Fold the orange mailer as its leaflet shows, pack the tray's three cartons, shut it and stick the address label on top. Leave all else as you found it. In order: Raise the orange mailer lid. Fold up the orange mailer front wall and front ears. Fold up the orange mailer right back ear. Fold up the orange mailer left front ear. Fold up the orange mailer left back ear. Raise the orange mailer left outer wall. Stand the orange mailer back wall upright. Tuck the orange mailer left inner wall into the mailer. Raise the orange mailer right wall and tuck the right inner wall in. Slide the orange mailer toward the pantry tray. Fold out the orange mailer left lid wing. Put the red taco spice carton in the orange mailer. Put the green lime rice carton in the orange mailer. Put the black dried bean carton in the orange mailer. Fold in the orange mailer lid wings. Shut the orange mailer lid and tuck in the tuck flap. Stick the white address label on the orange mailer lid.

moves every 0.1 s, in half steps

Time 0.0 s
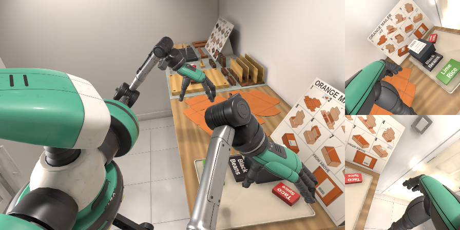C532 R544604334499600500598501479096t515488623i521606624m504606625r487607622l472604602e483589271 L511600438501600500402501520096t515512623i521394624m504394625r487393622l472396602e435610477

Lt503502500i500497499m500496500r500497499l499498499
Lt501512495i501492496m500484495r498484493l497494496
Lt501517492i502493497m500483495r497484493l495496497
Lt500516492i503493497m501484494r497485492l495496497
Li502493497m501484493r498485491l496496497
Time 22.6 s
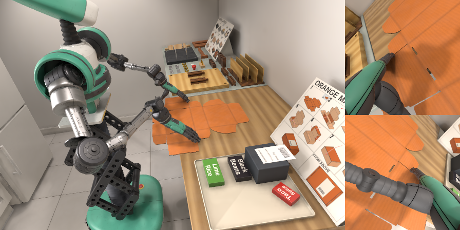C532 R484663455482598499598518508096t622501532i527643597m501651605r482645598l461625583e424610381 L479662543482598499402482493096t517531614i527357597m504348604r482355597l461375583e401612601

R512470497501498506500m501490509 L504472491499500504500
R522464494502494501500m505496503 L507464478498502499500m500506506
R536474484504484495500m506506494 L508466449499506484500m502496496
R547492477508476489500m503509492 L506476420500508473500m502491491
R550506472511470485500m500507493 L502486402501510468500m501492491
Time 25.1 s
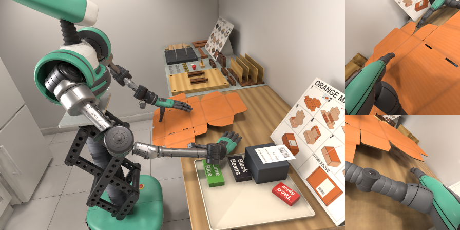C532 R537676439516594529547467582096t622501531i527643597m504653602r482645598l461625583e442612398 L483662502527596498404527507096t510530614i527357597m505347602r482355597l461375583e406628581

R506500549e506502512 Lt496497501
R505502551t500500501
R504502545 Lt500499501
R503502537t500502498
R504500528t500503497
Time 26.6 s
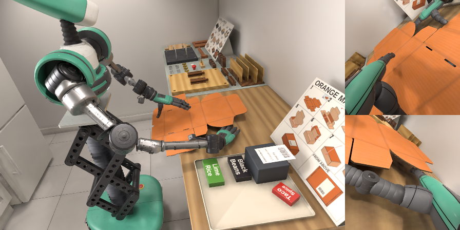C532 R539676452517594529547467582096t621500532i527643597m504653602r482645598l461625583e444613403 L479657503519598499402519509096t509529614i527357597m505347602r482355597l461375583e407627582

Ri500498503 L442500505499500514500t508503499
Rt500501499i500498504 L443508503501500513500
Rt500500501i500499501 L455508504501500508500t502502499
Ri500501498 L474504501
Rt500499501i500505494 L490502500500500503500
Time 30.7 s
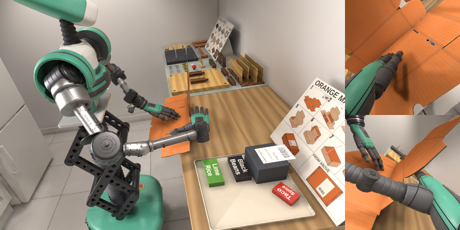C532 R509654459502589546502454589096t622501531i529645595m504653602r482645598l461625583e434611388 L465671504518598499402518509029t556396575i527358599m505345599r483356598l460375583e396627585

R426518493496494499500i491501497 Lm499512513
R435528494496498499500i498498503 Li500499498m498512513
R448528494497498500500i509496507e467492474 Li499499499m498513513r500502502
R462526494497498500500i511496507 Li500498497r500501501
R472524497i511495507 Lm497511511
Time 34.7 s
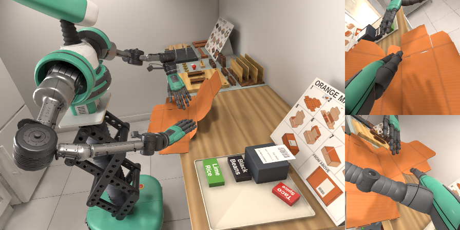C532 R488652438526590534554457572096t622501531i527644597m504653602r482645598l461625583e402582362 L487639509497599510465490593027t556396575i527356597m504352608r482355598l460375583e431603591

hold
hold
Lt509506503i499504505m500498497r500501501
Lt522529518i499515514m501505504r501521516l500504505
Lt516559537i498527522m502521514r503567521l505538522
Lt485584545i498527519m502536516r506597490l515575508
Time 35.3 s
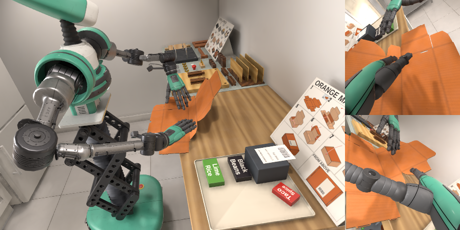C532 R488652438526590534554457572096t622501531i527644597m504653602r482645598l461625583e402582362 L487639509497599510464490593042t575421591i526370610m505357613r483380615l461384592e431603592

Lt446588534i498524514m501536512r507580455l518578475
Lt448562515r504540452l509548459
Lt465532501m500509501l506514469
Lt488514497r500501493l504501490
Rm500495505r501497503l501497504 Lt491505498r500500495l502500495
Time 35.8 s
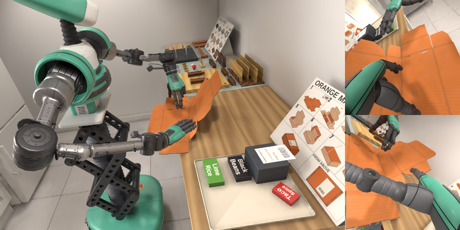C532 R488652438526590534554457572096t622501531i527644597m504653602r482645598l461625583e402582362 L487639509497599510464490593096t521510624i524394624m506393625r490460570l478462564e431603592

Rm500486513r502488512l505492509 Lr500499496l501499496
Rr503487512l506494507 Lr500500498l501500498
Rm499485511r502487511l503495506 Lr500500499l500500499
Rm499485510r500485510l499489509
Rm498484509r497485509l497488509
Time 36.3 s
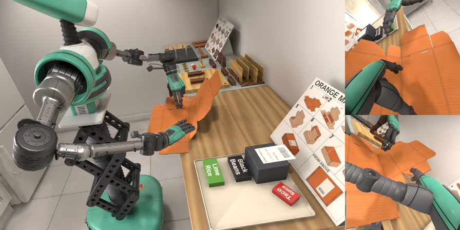C532 R488652438526590534554457572096t622501531i527644597m504634618r485628613l466616593e402582362 L487639509497599510464490593096t515512623i524394624m506393625r490460566l479461560e431603592

Rm498484508r495484508l497488509
Rm500483507r496483507l499487507
Rm502483505r499483506l500487507
Rm502483504r501483505l500486506
Rm501482503r502483503l501486505
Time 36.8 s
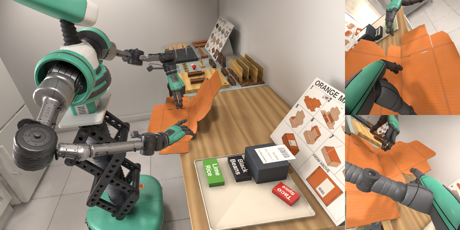C532 R488652438526590534554457572096t622501531i527644597m504607629r481601625l464595606e402582362 L487639509497599510464490593096t515512623i524394624m506393625r490460566l479461560e431603592

Rm500482502r502483502l502486504
Rm500483501r502483501l503486503
R498500499m500483499r503483500l504486502
R489500495496496502500m500483498r503483499l505486501
R478500489491492506500m500483497r503484497l505486500e496476495
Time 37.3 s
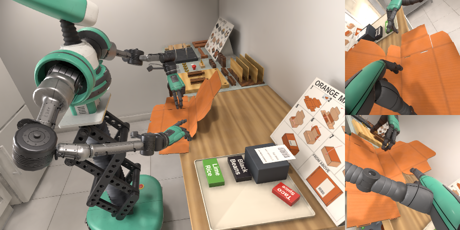C532 R488652438526591534554458573096t622501531i527644597m504580630r485574626l468573611e401582362 L487639509497599510464490593096t515512623i524394624m506393625r490460566l479461560e431603592

R465500484484486508500m501484496r502484496l506487499e494472495
R457502481480482510500m501484495r502484495l506487498e481482496
R451504479476478512500m501485494r502485494l506488497e474496498
R451504476476478512500m500485493r502486493l506488496e468504499
R449504475473480513500m500486492r502486492l506488495e469510502
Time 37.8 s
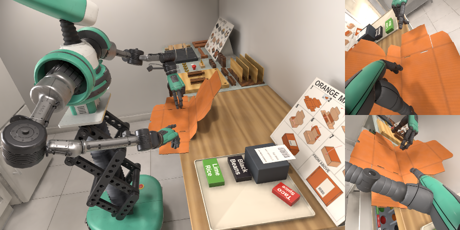C532 R476653433513597521544475586084t622501531i527644597m505555622r488550618l474553609e396578361 L487639509497599510464490593096t515512623i524394624m506393625r490460566l479461560e430603591

R448504477475480514500m500487491r502487491l506489495e468516504
R451504479476478512500m500487490r501488491l507489494e475516504
R454508481476478512500m500488490r502489490l507490493e483514503
R461512489475478511500m500489489r501489489l507490493e504506501
R471516496474478508500m500490489r501490489l508492493e524494498
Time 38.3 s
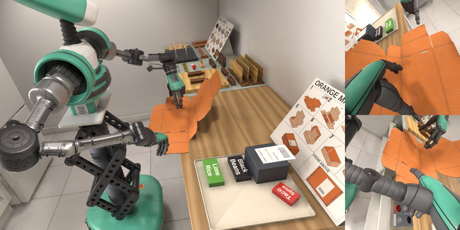C532 R465655427502600503530497595075t622501531i527644597m505536609r491532605l474536601e391582362 L487639509497599510464490593096t515512623i524394624m506393625r490460566l479461560e430603591

R482520504474478505500m500491488r501492489l508498495e545484496
R488526506474478505500m500494490r501495491l507500497e562472496
R494534508479482505500m500497492r501498493l506501497e578454498
R500540507488488503500m501499494r500499494l505502498e598424505
R500542503493494502500m501500495r500499495l505502498e598420512
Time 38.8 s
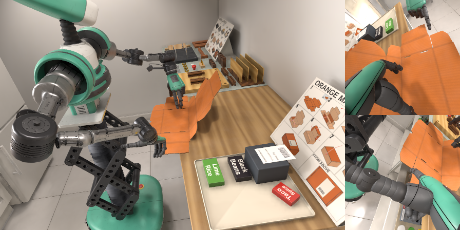C532 R461663427498598481512519598069t622501531i527644597m505526592r492523590l482529593e408572362 L487639509497599510464490593096t515512623i524394624m506393625r490460566l479461560e430603591

R504536501m500501495r500500495l505501497e579438518
R510522500m500501495r500500495l505500496
R517510500m500501495r500500495l505500496
R523500502501498498500m500501495r500500495l505500496
R530498502m500501495r500500495l505500496
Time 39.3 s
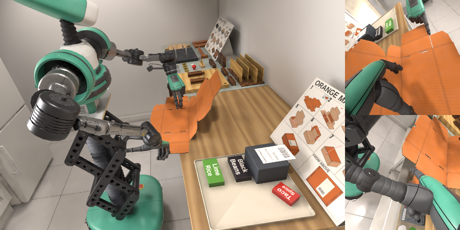C532 R464668427498598480510520597070t622501531i527644597m506527584r492524583l483529589e422562365 L487639509497599510464490593096t515512623i524394624m506393625r490460566l479461560e430603591

R532498501500498500500m500502496r499500495l505500495
R532498501500498500500m500502496r499501495e536482519
R530500500m500502496r499501495l504500495e533480516
R530498500500498500500m500502496r499501495l504500495
R524498501500498500500m500502496r499501495l504500495 L500498500
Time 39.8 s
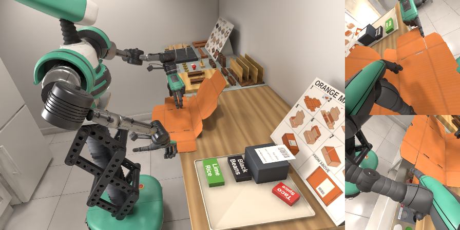C532 R472668427498598480509520598071t622501531i527643597m506530577r492525576l483528583e430558369 L487639509497599510464490593096t515512623i524394624m506393625r490460566l479461560e430602591

R517500500m500502496r499502496l504500495
R503496500m500502496r500502496l504500495e500492500
R487492498m500503496r500502496l503500495e486492495
R477486498504502498500m500503496r499502496l503500495e467500484 Le504504501
R473486500508506499500m500503496r499503497l502500495e448514472
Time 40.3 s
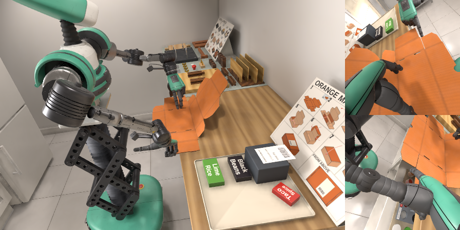C532 R471667427498598480508520598073t622501531i527643597m506534570r492528568l483528577e429558369 L487640509496599510464489593096t515512623i524394624m506393625r490460566l479461560e431604592

R476474502517512497500m500503497r499503497l502500495 L502492501500500500500
R470482503521514498500m500503497r499503497l501500495 L497502500
R472482507522514497500m500503497r499503497l501500495e372608465 L498500499
R477482508520514497500m500503497r499503497l501501496e365630485
R480486503516514499500r500503497l501501496e389606503
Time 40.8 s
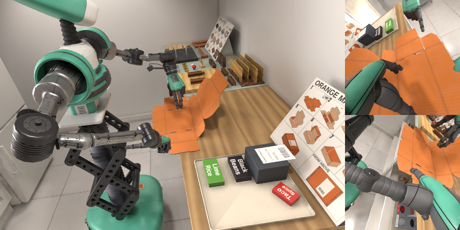C532 R466662429500600496518504598076t622501531i527643597m506538566r491533563l483528571e402577362 L487639509496599510464489593096t515512623i524394624m506393625r490460566l479461560e431603591

R484488501513510499500r500503497l501501496e423566510
R490492503508506499500r500503497l501501496
Rr499503498l500501496
R500500500502502501500l500502497
Rl500502497
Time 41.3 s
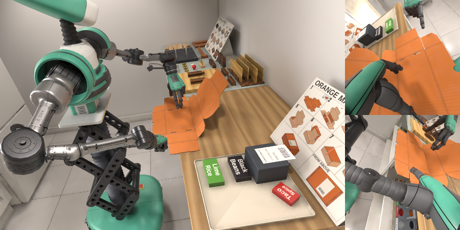C532 R463660430501600504525496597076t622501531i527643597m506540564r490537559l482529565e392586363 L487639509496599510464489593096t515512623i524394624m506393625r490460566l479461560e431603592

R500498500500500500500l500502497
Rl500502496
hold
R499502502503500500500l500502497 L502504501500502500500t500491501i500508501m500506500
R500506507510502497500l500502497 L504508501502504501500t500486501i500514501m500512500
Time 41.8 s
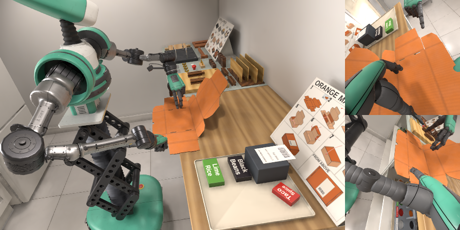C532 R463660430501600505525495597076t622501531i527643597m506540564r490538558l481532560e392587363 L487639509496599510465489593096t515511623i524396625m506395625r490460566l479461560e431603591

R499512514516506495500l500502497 L507516500502508501500t500486501i500514500m500512500
R499516522523508492500l500502497 L510520500503510500500i500511500m500512500
R497520525526506492500l500502497 L512526501504512501500t500494501i500512500m500512500
R497522528526506492500l500503498 L512526501504512501500t500496499i500506500m500512500
R497522528526508492500l499503498 L513526499504512501500t500500498i500505500m500505500
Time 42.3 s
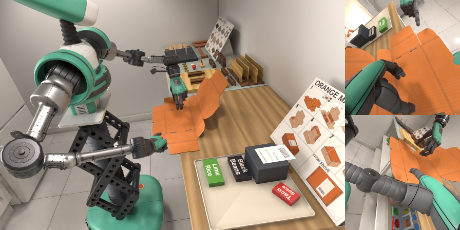C532 R463664436508597523529476593076t622501531i527643597m506540564r490538559l480536556e385595367 L490645509496599513473486595063t515494625i524417625m506415625r490460566l479461560e433604589

R496524529529508491500 L514526501504512501500t500495499i500503500m500505500
R485530534526506492500l500501499 L513526502504512501500t500499500m500502500
R471538543523504492500e458548541 L512528501504512501500t501486499i499509499m500509498r500499498l500499498
R456542547518502493500e457536538 L509532502503508500500t500498500i500501500m500501500r500499500l500500499
R447544545512500497500 L504534501500504500500t500497499
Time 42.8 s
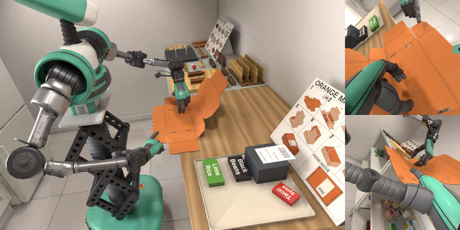C532 R460671445515590541531456584076t622501531i527643597m506540564r490538559l479538555e375608377 L493651510497598517482483597049t515487625i523423625m506422624r490460565l478461559e435605585

R444546546 L502534501500502500500t500502500r500500501
R447548548503498500500 L500528500
R463550550500500500500 L498522499i500499500
R485554554500504500500 L500518500
R509542549500506500500 L500512500
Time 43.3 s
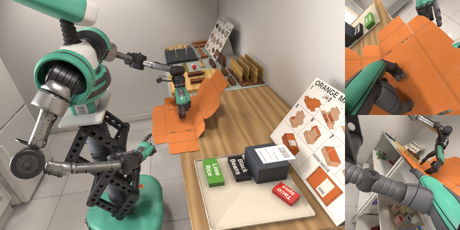C532 R448683457517588545531452583076t622501531i527643597m506540564r490538559l479538555e369615386 L493658510497598517484483597052t515487624i524420625m506420625r490459566l478461559e434608584

R527524537500506500500 L500512503
R535506523500506500500 L500514503
R531498515 L500516503i500498501
R521496508500504500500 Li500497501
R512498504 Li500496501
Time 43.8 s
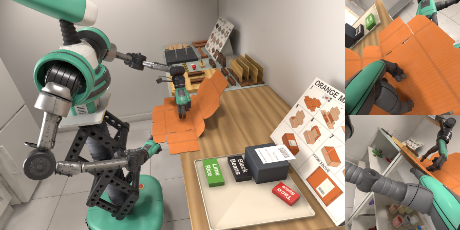C532 R455687465519588544535452581076t622501531i527643597m506540564r490538559l479538555e374621389 L493659509498599516484484597050t515487624i524423625m506421625r490459566l478461559e434608584

Li500495501m501497501
Li500494501
hold
Li500493501
Lm500497501
R504500501 Li500492501
Lm500497501
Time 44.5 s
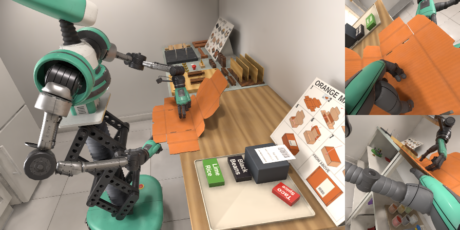C532 R455687465520588544535452580076t622501531i527643597m506540564r490538559l479538555e374621390 L493659509498599515484485597051t515487624i524422625m506420625r490459566l478461559e434608584

Li500492501
Li500491500
Lm500497501
R503498500 Li499490500
R503488500 L500518503
R503476500
R506464499499498502500 Li499490500m501497501
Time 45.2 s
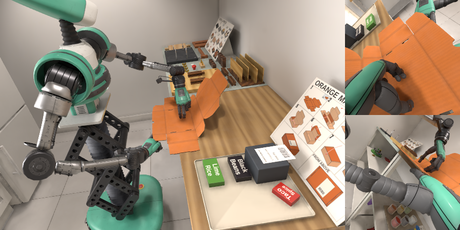C532 R455684465519588544535452581076t622501531i527643597m506540564r490538559l479538555e374620388 L493659509498599515484485598051t515487624i524421625m506420625r490459566l478461559e434608584

R508454499e515474466 Li500489500
R516444499496500502500e522468459 Li500489501
R522438501493500502500i500501498e531468458 L499520502m500496502
R533432499490500503500i500504494e544470460 L499520502i499489501
R540442500488500506500i500504494r500499500e556474464
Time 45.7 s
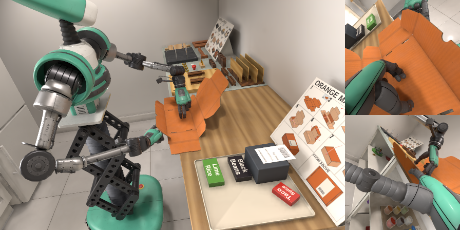C532 R459672464517590539535457583074t622501531i528640601m506540564r490538559l479538555e381613379 L493659509498599515484485597052t515487624i523421625m506420625r490459566l478461559e434608584

R546452499484502508500i498508490e559482474 Li500489500
R546462499481502509500i496510488l499500500 Lm501497501
R546468499480502510500i492509490l498500500 Li501489500
R545476496480502510500i489505493
R545486496480502510500i488501498r500501500l499499500
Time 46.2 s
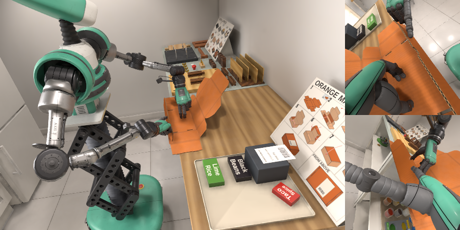C532 R469663463510597522537476590078t622501531i528647591m506540564r490537559l477538554e394612376 L494658509498599515483485597053t515487624i523420625m506419626r490459566l478461559e434608584

R544494498480502510500i488497504
R544502498481504509500i488495507l502500500 Lm502498501
R541508498484504508500i490493508 Li502490500
R534512498487504508500i497491510l502501500 Li502491500m501498500
R527514497491504506500i502498503
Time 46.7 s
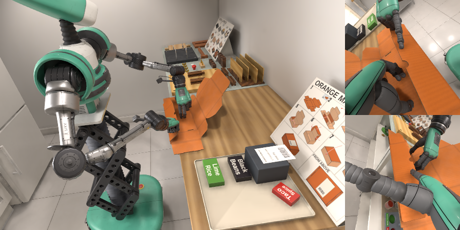C532 R477662463505599510538489592076t622501531i525643598m506540564r490538559l479538554e405616380 L494659509499599515483485597054t515487624i523418625m507418626r490459566l478461559e434608584

R518516496492504504500i505504494 Li502492500
R514516495i504504494r500499500 Lm500499500
Ri503504494 Li503493500
Ri500504494 Lm500500501
Ri496505494r501500501
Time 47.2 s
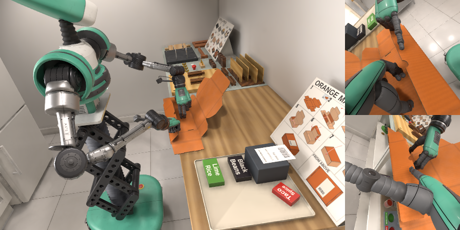C532 R478662463506599509538490592077t622501531i531646594m506540564r490537558l479538554e406617381 L494659509498599515483485597054t515487624i523418625m507418625r490459566l478461559e434608584

Ri492505493 Li504494501
Ri488504493r501501502
Ri488502496r500502502 Li503496501m499500500
R506512495501502506500i489498502r500503502
R502506491505498504500i491491511r499503502 Li502497500m500500499
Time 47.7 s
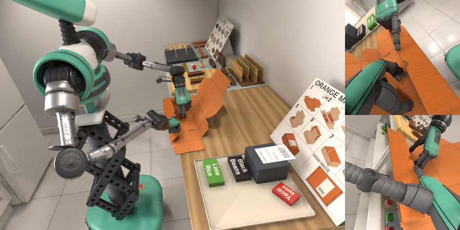C532 R478662463506599509538489592080t622501531i523650587m506540564r491538559l479538554e406617381 L494658509498599514483485597054t515487624i525417626m506419626r490459566l478461559e434608584

R494504488512496501500i495490513 Li501498500
R481504489520494497500i502489513r498501501
R465510490525496493500i509488513r499499499 Li500499501
R455518494528498493500i510488512r500498498 Li500499501
R453524493523498492500i509497503l499500500 Li500499501
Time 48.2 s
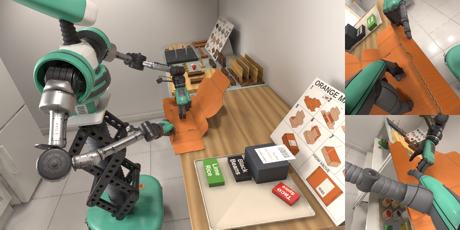C532 R470663462511595529533469589072t622501531i529634606m506540564r490539559l479538554e397612376 L494659509498599514483486598053t515487624i524418625m507419625r490459566l478461559e434608584

R464520478510492497500i501506495l499499500 Li500500501
R476510462493486502500i497509491l499499501
R486500455481482506500l499499501
R493494455475482507500i497504495
R502492457472482507500i499505494l501501500 Li500501500
